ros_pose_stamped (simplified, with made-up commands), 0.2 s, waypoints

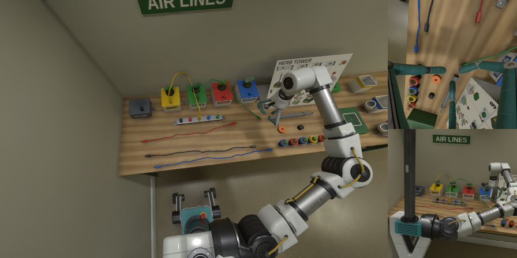R 611 -459 118, -6 -7 -100, 98 -20 -4, 33, tips 0 -22 167, 20 11 167, -20 12 167. Base. Camera 313 -16 849, 36 -4 -93, -12 -99 -1
pose: {position: {x: 0.6109, y: -0.4592, z: 0.1180}, orientation: {x: 0.774, y: 0.632, z: -0.043, w: 0.007}}
gripper: {position: 0.0326}
thumb: {thumb_x: 0.0000, thumb_y: -0.0224, thumb_z: 0.1675}
index: {index_x: 0.0196, index_y: 0.0114, index_z: 0.1672}
middle: {middle_x: -0.0199, middle_y: 0.0117, middle_z: 0.1674}
base: {forward: 0.0000, left: 0.0000, turn_left: 0.000}

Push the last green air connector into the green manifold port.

pose: {position: {x: 0.6106, y: -0.4682, z: 0.1094}, orientation: {x: 0.768, y: 0.638, z: -0.062, w: 0.013}}
thumb: {thumb_x: 0.0000, thumb_y: -0.0223, thumb_z: 0.1674}
index: {index_x: 0.0193, index_y: 0.0113, index_z: 0.1671}
middle: {middle_x: -0.0197, middle_y: 0.0117, middle_z: 0.1673}
base: {forward: 0.0002, left: -0.0001, turn_left: 0.000}
